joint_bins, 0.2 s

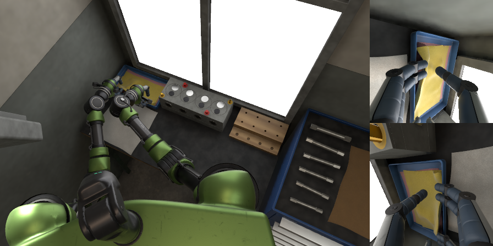R joints -33 36 65 -60 -76 -110, 710 17 59, 35 -24 -91, -74 52 -42, 14, tips 0 -16 145, 12 15 147, -12 15 147. L joints 1 26 76 52 -38 122, 801 144 66, 58 -23 -78, 65 -45 62, 15, tips 0 17 145, 12 -15 146, -12 -15 146. Torso joints 539. Base. Camera -48 -148 1247, 44 0 -90, -15 -99 -7

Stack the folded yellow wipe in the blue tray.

128 128 129 128 127 127 34 128 128 128 128 127 128 128 128 128 128 128 129 128 127 129 33 128 127 127 128 128 128 128 128 128 128 128 128 128
